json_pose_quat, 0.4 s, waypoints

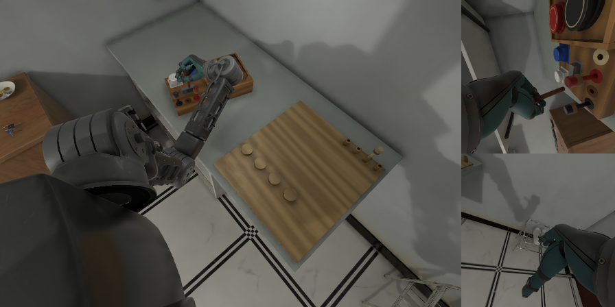R 367 -465 928, 0 0 -100, 100 0 0, 96, tips 15 -12 123, 21 106 124, 4 106 125, -13 107 122. L 182 690 927, -89 11 -44, -10 -99 -5, 0, tips 15 -40 124, 24 -49 125, 6 -49 124, -10 -42 58. Base. Head 72 64. Camera 179 59 1501, 14 42 -90, 95 -31 0
{"right": {"position": [0.367, -0.465, 0.928], "rotation": [0.000, -0.707, -0.707, 0.000], "gripper": 0.096, "thumb": [0.015, -0.012, 0.123], "index": [0.021, 0.106, 0.124], "middle": [0.004, 0.106, 0.125], "ring": [-0.013, 0.107, 0.122]}, "left": {"position": [0.182, 0.690, 0.927], "rotation": [0.047, -0.847, 0.030, 0.528], "gripper": 0.000, "thumb": [0.015, -0.040, 0.124], "index": [0.024, -0.049, 0.125], "middle": [0.006, -0.049, 0.124], "ring": [-0.010, -0.042, 0.058]}, "base": [0.000, 0.000, 0.000], "head": [1.255, 1.117]}

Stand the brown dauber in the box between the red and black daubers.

{"right": {"position": [0.367, -0.466, 0.929]}, "left": {"position": [0.237, 0.648, 0.959], "rotation": [0.085, -0.839, 0.106, 0.527], "thumb": [0.016, -0.045, 0.122], "index": [0.023, -0.046, 0.125], "middle": [0.006, -0.049, 0.123]}, "head": [1.253, 1.117]}
